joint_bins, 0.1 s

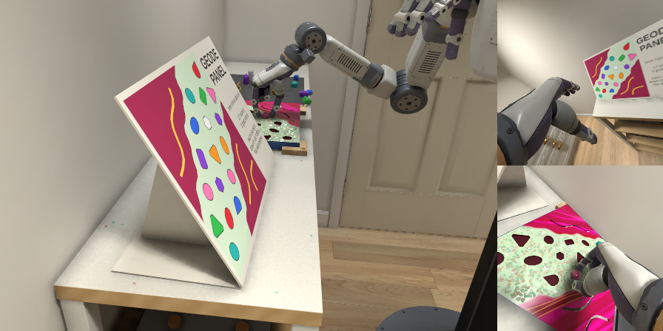R joints -14 24 34 123 29 -81 6, 394 -477 890, 2 0 -100, 94 -35 2, 12, tips 16 27 124, 16 64 126, 7 45 63, -10 43 56, -22 42 51. L joints 125 17 -97 143 -113 99 -54, 381 22 1162, 34 0 -94, -94 -2 -34, 96, tips 15 12 123, 21 -106 124, 4 -106 125, -13 -107 122, -28 -104 102. Torso joints 740. Base. Camera 832 470 1257, -34 -82 -45, -93 37 2

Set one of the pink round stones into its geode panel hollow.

130 129 129 130 128 124 131 55 128 128 128 128 128 128 128 127 132 128 129 130 128 126 130 128 128 128 128 128 128 128 255 128 128 128 128 128 128 128 128 128 128 128 128 128 128 128 128 128 128 128
